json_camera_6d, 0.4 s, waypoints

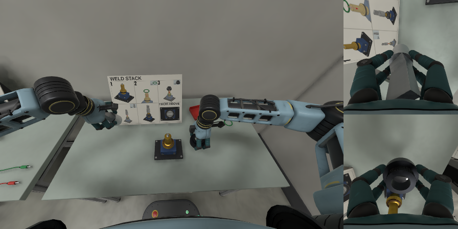R 124 123 546, -1 66 75, 16 75 -65, 57, tips 20 -36 131, 19 37 131, -19 37 131, -19 -36 131. L -260 13 483, 4 26 97, 10 96 -26, 29, tips 19 23 131, 19 -22 131, -19 -22 130, -19 23 131. Base. Camera 607, 0 -66 -75
{"right": {"position": [0.124, 0.123, 0.546], "rotation": [0.988, -0.114, 0.108, 0.157, 0.746, -0.648], "gripper": 0.057, "thumb": [0.020, -0.036, 0.131], "index": [0.019, 0.037, 0.131], "middle": [-0.019, 0.037, 0.131], "ring": [-0.019, -0.036, 0.131]}, "left": {"position": [-0.260, 0.013, 0.483], "rotation": [0.994, -0.106, -0.015, 0.098, 0.960, -0.262], "gripper": 0.029, "thumb": [0.019, 0.023, 0.131], "index": [0.019, -0.022, 0.131], "middle": [-0.019, -0.022, 0.130], "ring": [-0.019, 0.023, 0.131]}, "base": [0.000, 0.000, 0.000]}

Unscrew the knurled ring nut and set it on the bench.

{"right": {"position": [0.142, 0.176, 0.605], "rotation": [0.998, -0.048, 0.039, 0.062, 0.752, -0.656], "gripper": 0.042, "thumb": [0.019, -0.008, 0.123], "index": [0.021, -0.007, 0.114], "middle": [-0.017, -0.006, 0.115], "ring": [-0.017, 0.007, 0.115]}, "left": {"position": [-0.260, 0.013, 0.482], "rotation": [0.994, -0.106, -0.014, 0.098, 0.960, -0.261], "gripper": 0.014, "thumb": [0.017, -0.003, 0.120], "index": [0.020, 0.018, 0.107], "middle": [-0.018, 0.016, 0.109], "ring": [-0.018, -0.018, 0.106]}, "base": [0.000, 0.000, 0.000]}
